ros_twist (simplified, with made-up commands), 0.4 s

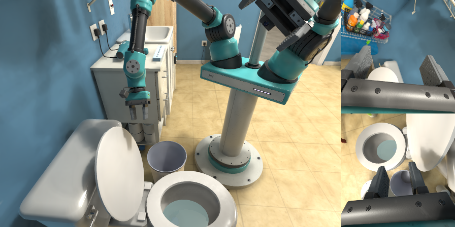R 667 -210 390, 39 40 -83, 56 -82 -13, 40. L 652 189 799, 98 -7 -18, 5 -80 60, 94. Camera 1040 284 868, -60 -52 -61, -64 77 -2

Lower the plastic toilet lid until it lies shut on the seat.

right_twist: {linear: {x: 0.153, y: -0.132, z: 0.056}, angular: {x: 0.19, y: -0.02, z: -0.05}}
right_gripper: {position: 0.040}
left_twist: {linear: {x: 0.000, y: 0.000, z: 0.000}, angular: {x: 0.00, y: 0.00, z: 0.00}}
left_gripper: {position: 0.094}
